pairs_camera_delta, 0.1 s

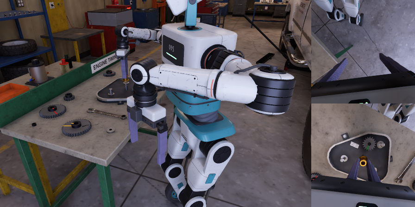R -183 -170 1362, 1 88 47, -13 47 -87, 27. L -28 143 721, 1 88 47, 64 35 -68, 128. Base. Camera 605, -1 -88 -47

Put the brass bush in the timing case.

R: position x=+0 y=+14 z=+8 rotation rx=+0.3 ry=+0.1 rz=-0.2 grip=-10 | L: position x=+0 y=+0 z=+0 | base forward=+0 left=+0 turn_left=+0.0
